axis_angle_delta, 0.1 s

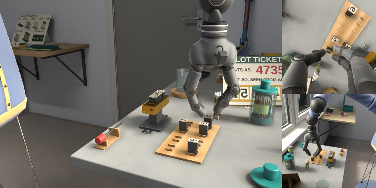R 734 74 66, 0 0 -100, -99 -12 0, 20, tips 0 -22 177, 15 21 179, -15 21 178. Camera 669 -582 311, -16 94 -31, 99 16 -2

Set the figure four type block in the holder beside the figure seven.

position: 0.0 0.0 -0.3; rotation: 0.16 -0.14 -0.98 0.2; gripper: 2.0; thumb: 0.0 -0.1 0.1; index: 0.0 0.0 0.0; middle: 0.0 0.0 0.0
